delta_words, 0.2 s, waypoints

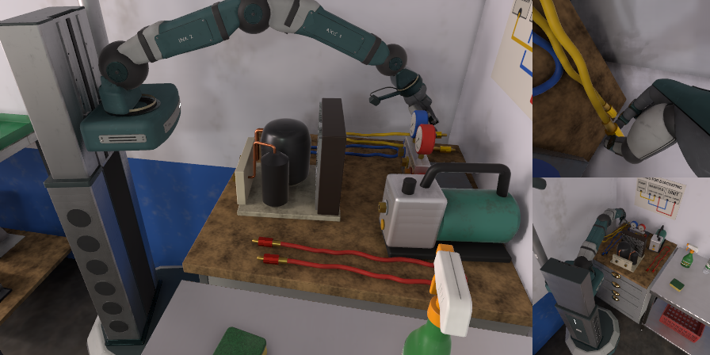R 442 438 905, 43 70 -57, 54 30 78, 4, tips 17 33 123, 17 60 125, 7 45 63. Base. Camera 735, -1 53 85, 100 2 0

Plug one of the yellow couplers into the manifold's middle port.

R left 12 up 10 away 15 tipnear 5 ccw 7 tipleft 1 close 4t502529487i505469484m500500500 B500500500
